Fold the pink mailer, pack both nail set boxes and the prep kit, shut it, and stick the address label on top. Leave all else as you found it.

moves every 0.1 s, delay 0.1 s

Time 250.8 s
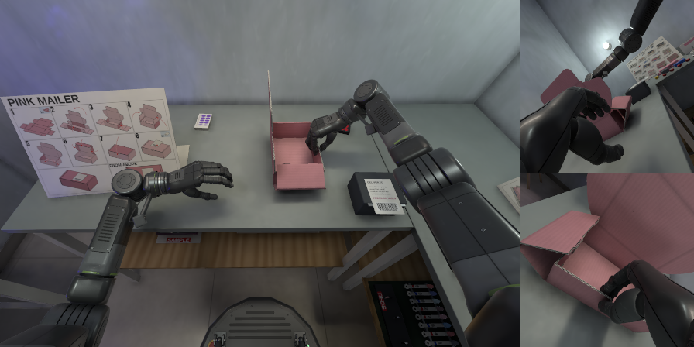C552 R549630378496600500400496501000t515540624i525552626m507552624r490541558l479540553e576575306 L472623335573567512434574489058t515489625i521417626m504416625r488416622l473414609e412620254 E500550

R499499491500506500500r499501499l500501498
R498499483500511500500
R499500477500514500500
R497498476500516500500r500501499l500501499
R496499475500516500500
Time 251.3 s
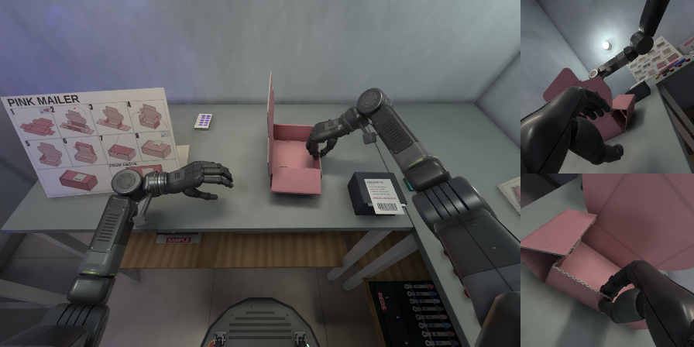C552 R548630371497600501402497518000t515540624i524551626m507553625r490542557l478541551e586585297 L472623335573567512434574489058t515489625i521417626m504416625r488416622l473414609e412620254 E500550

R494499475500516501500e527515471
R494499475500517501500
R494499475500517500500
R493499476500517500500
R492499477500517501500
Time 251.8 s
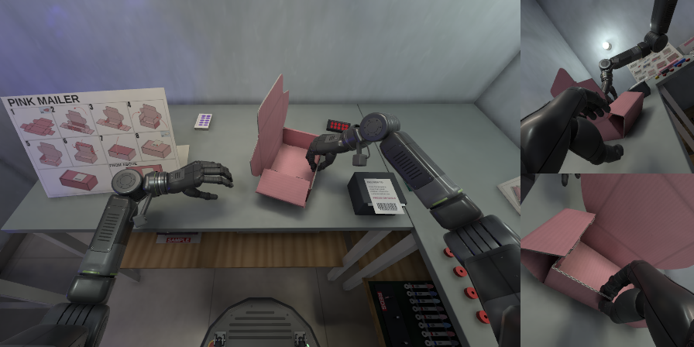C552 R545630359498600502412497548000t515540624i524551626m507553625r490542556l478542550e600593281 L472623335573567512434574489058t515489625i521417626m504416625r488416622l473414609e412620255 E500550

R492499478500516501500
R491499478499516500500
R491499478499517500500
R490499478500517500500
R490499480500517500500
